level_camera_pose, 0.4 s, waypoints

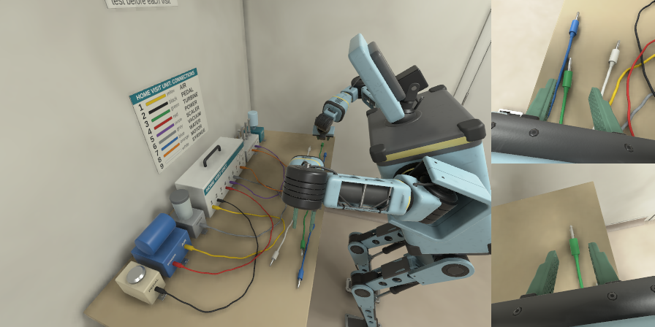R 403 658 1187, 23 77 60, 93 0 -36, 43. L 150 664 549, -22 75 -62, -95 -1 32, 47. Base. Camera 729, -5 56 83, 100 9 0
R601664547523577560593500464043 L537666387478575438405499532047 B500500500

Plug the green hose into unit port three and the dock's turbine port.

R602673552524577560593500463024 L538676386481575437404499527018
